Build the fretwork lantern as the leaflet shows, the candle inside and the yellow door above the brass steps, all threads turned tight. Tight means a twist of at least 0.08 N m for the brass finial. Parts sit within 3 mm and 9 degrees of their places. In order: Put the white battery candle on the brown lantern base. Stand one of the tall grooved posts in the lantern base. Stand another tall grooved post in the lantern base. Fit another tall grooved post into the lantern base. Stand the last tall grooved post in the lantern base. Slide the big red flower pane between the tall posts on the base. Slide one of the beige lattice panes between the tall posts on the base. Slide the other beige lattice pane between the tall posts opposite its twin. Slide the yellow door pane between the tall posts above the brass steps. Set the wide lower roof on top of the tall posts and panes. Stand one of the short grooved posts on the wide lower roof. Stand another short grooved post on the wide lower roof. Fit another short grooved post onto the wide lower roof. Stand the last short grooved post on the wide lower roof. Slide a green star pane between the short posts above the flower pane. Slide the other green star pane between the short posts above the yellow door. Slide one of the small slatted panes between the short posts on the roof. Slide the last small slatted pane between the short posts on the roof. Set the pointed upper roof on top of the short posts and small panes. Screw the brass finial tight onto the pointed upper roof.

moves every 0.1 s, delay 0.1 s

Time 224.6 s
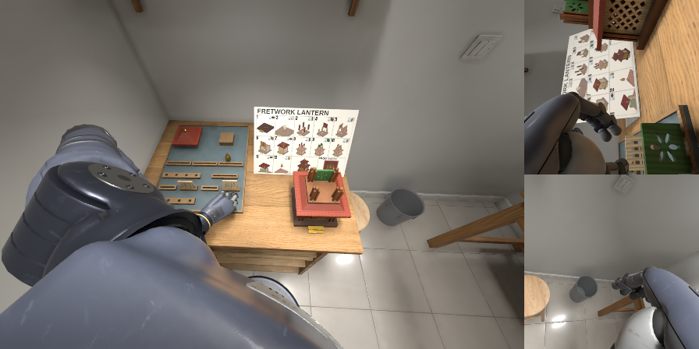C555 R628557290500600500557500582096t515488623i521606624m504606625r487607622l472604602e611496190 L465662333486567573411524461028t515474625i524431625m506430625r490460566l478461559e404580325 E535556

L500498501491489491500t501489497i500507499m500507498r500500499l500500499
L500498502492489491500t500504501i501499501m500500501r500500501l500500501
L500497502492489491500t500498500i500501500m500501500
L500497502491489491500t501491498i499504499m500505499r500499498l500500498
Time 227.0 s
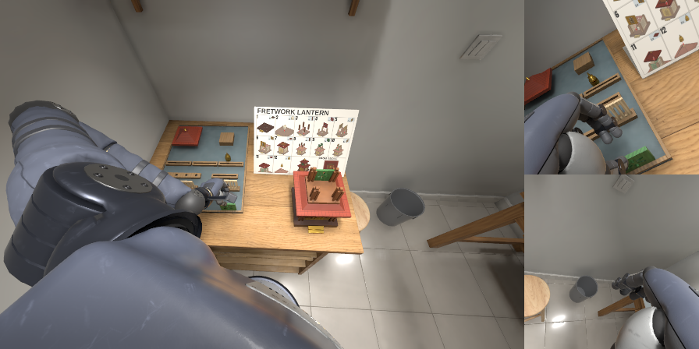C555 R628557290500600500557500582096t515488623i521606624m504606625r487607622l472604602e611496190 L465659334518598502502502400022t515472624i523434626m506434626r490460566l478461560e396564324 E535556

L500510500499498499500
L500515499
L500515500
L500509500
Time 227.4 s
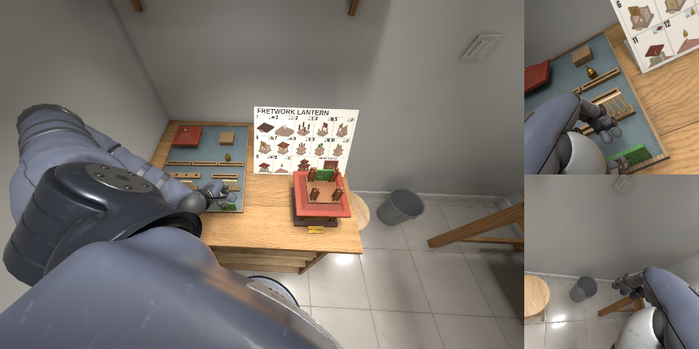C555 R628557290500600500557500582096t515488623i521606624m504606625r487607622l472604602e611496190 L465664334520598501505500400022t515472624i523434626m506434626r490460566l478461560e397566324 E535556

hold
hold
hold
hold
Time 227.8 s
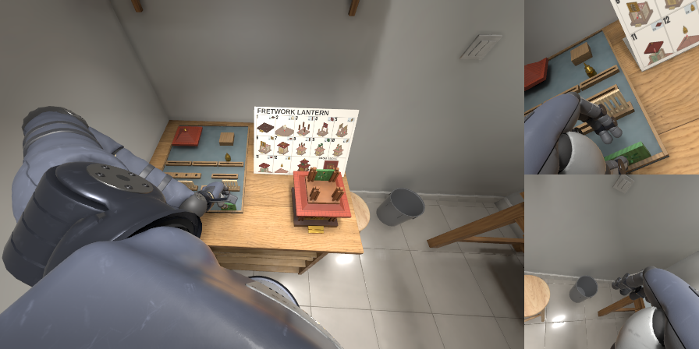C555 R628557290500600500557500582096t515488623i521606624m504606625r487607622l472604602e611496190 L465665334520598501505500400022t515472624i523434626m506434626r490460566l478461560e398568324 E535556

L500508500
L499516500
L499519499e508511504
L500517500
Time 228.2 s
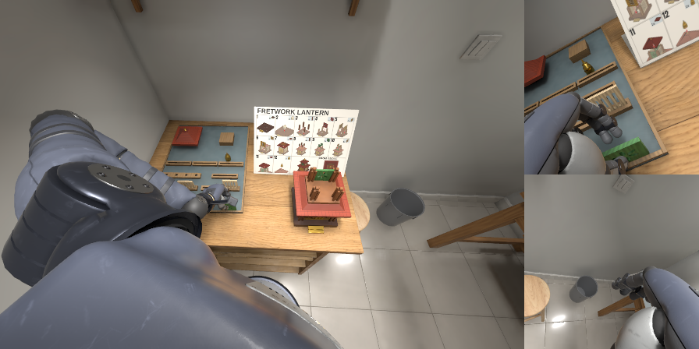C555 R628557290500600500557500582096t515488623i521606624m504606625r487607622l472604602e611496190 L465670334519598501505500400022t515472624i523434626m506434626r490460566l478461560e399570325 E535556

L501510500
hold
hold
Lt500496500i500505500m500505500
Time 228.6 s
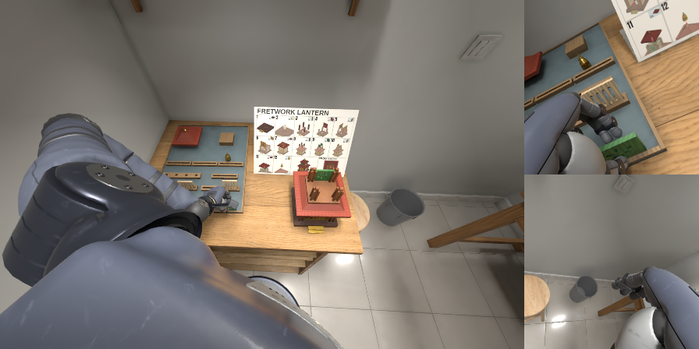C555 R628557290500600500557500582096t515488623i521606624m504606625r487607622l472604602e611496190 L465674334520598501505500400022t515472624i523434626m506434626r490460566l478461560e401573326 E535556

Lt500495500i500506500m500506500
Lt500495500i500506500m500506500
Lt500496500i500506500m500506500
Lt500496500i500506500m500506500
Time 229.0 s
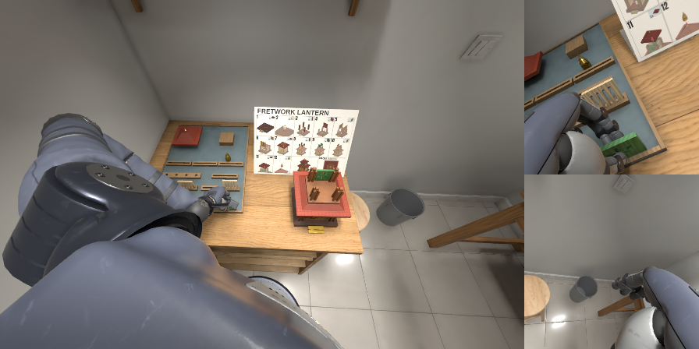C555 R628557290500600500557500582096t515488623i521606624m504606625r487607622l472604602e611496190 L465673334519598501505500400011t515467624i523441626m506441626r490460566l478461560e401573326 E535556

Lt500496500i500506500m500506500
Lt500496500i500506499m500506499
Lt500497499i500502499m500502499
Lt501491497i499503498m499504497r500500498l501500498
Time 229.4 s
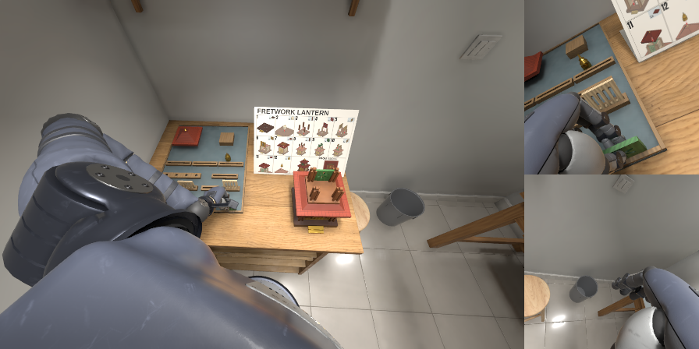C555 R628557290500600500557500582096t515488623i521606624m504606625r487607622l472604602e611496190 L465673334519598501505500400003t515465625i524447626m507446626r490460566l478461560e401573326 E535556

Lt501485494i498505497m499506496r500500497
L500499500r500500497l501500497
L500492500t501486495i499507497m499508496r500500497
L500485500i499507498r500500497l501500497
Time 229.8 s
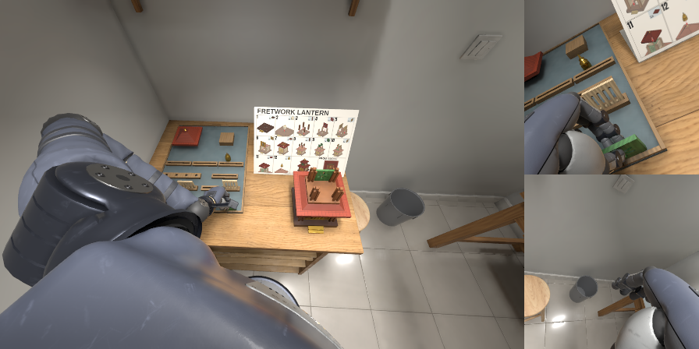C555 R628557290500600500557500582096t515488623i521606624m504606625r487607622l472604602e611496190 L465673334519598501505500400001t515463624i523447625m506446625r490460563l479461557e401573326 E535556

L500483500r500500497
L500484500r500500497l500500498
L500490500m500507497r500500497l500500498
L500496500
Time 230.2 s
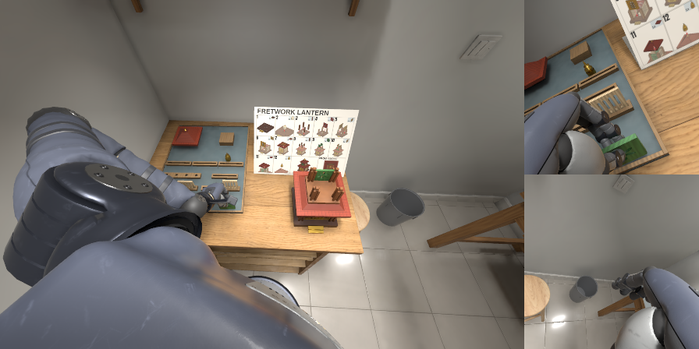C555 R628557290500600500557500582096t515488623i521606624m504606625r487607622l472604602e611496190 L465666334519598501505500400001t515463624i524447625m506446625r491460560l479461554e398568325 E535556

Lr499499498l500499498
hold
L501499501
L509494504r500499499l500499499
L518488507
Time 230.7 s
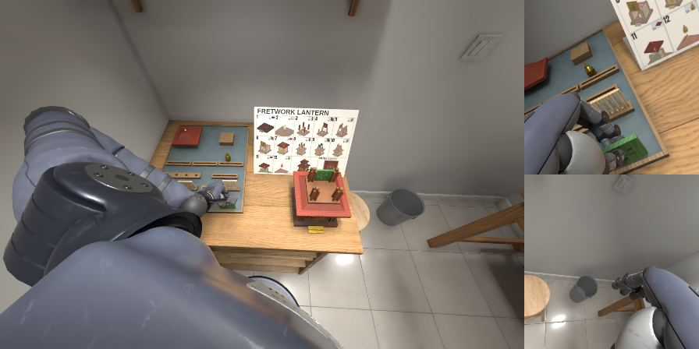C555 R628557290500600500557500582096t515488623i521606624m504606625r487607622l472604602e611496190 L465666334519598501505500400001t515463624i524447625m506446626r490459557l479460552e398568325 E535556

L530481511
L539475514500501499500r500498499l500499500
L543472513
L544470512501501500500e524509517
